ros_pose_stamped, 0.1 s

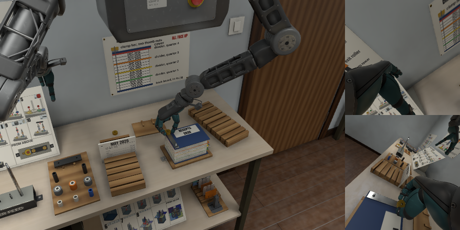R 85 -52 113, 0 0 -100, 21 98 0, 21, tips 16 29 124, 24 63 125, 7 66 126, -10 43 55. L 283 348 295, 0 0 -100, -100 0 0, 96, tips 15 12 123, 21 -106 124, 4 -106 125, -13 -107 122. Base. Camera -777 295 915, 73 -31 -61, -39 -92 0
right_pose: {position: {x: 0.0845, y: -0.0518, z: 0.1134}, orientation: {x: 0.107, y: 0.994, z: 0.002, w: 0.002}}
right_gripper: {position: 0.0208}
right_thumb: {thumb_x: 0.0158, thumb_y: 0.0289, thumb_z: 0.1244}
right_index: {index_x: 0.0238, index_y: 0.0635, index_z: 0.1247}
right_middle: {middle_x: 0.0065, middle_y: 0.0659, middle_z: 0.1256}
right_ring: {ring_x: -0.0100, ring_y: 0.0428, ring_z: 0.0553}
left_pose: {position: {x: 0.2827, y: 0.3476, z: 0.2949}, orientation: {x: 0.707, y: -0.707, z: 0.000, w: 0.000}}
left_gripper: {position: 0.0960}
left_thumb: {thumb_x: 0.0151, thumb_y: 0.0120, thumb_z: 0.1231}
left_index: {index_x: 0.0211, index_y: -0.1057, index_z: 0.1242}
left_middle: {middle_x: 0.0040, middle_y: -0.1062, middle_z: 0.1253}
left_ring: {ring_x: -0.0125, ring_y: -0.1069, ring_z: 0.1215}
base: {forward: 0.0000, left: 0.0000, turn_left: 0.000}

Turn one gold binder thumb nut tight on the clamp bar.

right_pose: {position: {x: 0.0863, y: -0.0533, z: 0.1124}, orientation: {x: -0.089, y: 0.996, z: 0.000, w: 0.008}}
right_gripper: {position: 0.0261}
right_thumb: {thumb_x: 0.0158, thumb_y: 0.0266, thumb_z: 0.1244}
right_index: {index_x: 0.0238, index_y: 0.0663, index_z: 0.1250}
right_middle: {middle_x: 0.0065, middle_y: 0.0693, middle_z: 0.1258}
right_ring: {ring_x: -0.0100, ring_y: 0.0420, ring_z: 0.0558}
left_pose: {position: {x: 0.2836, y: 0.3474, z: 0.2954}, orientation: {x: 0.707, y: -0.707, z: 0.000, w: 0.000}}
base: {forward: -0.0001, left: -0.0001, turn_left: 0.000}
